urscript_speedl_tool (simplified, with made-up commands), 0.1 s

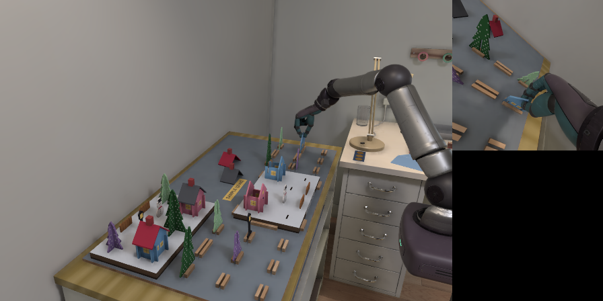R 327 546 1453, -1 100 1, -92 -1 39, 0, tips 15 39 124, 23 54 125, 7 53 126, -10 40 63, -21 39 57. Base. Camera 631, 0 39 92, 100 0 0

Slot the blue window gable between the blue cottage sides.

speedl(in_tool([0.033, 0.000, -0.146, 0.00, 0.00, 0.00]), a=5)
rq_move(255)
set_thumb([0.000, 0.000, 0.000])
set_index([0.000, 0.000, 0.000])
set_middle([0.000, 0.000, 0.000])
set_ring([0.000, 0.000, 0.000])
set_little([0.000, 0.000, 0.000])
set_base([0.000, 0.000, 0.00])
